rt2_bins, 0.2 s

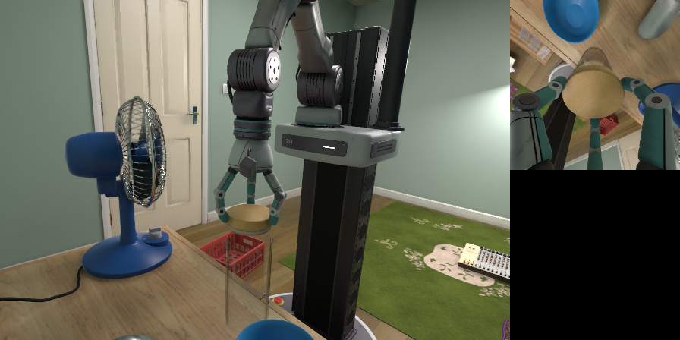R 427 102 219, 0 0 -100, 18 -98 0, 73, tips 0 -46 123, 37 21 123, -36 21 123. Camera 764 416 402, -72 -65 -23, -68 73 4

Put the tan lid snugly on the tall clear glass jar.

0 128 128 127 128 128 128 131 128 128 128 128 128 128 128 128 128
